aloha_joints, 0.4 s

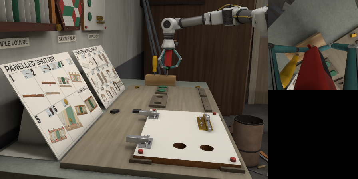R joints 69 107 -82 58 -78 81 47, 212 -833 97, 0 0 -100, 11 99 0, 26, tips 0 -19 166, 18 11 167, -15 9 167. Torso joints 376. Base. Camera 956 596 360, -33 -91 -23, -94 34 1
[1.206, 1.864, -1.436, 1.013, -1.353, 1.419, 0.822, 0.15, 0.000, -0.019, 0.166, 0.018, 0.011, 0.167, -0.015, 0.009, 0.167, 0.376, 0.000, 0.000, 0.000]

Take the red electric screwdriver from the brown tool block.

[1.224, 1.877, -1.298, 1.015, -1.439, 1.549, 0.834, 0.06, 0.000, 0.002, 0.153, -0.007, -0.005, 0.149, 0.009, -0.006, 0.150, 0.377, 0.000, 0.000, 0.000]
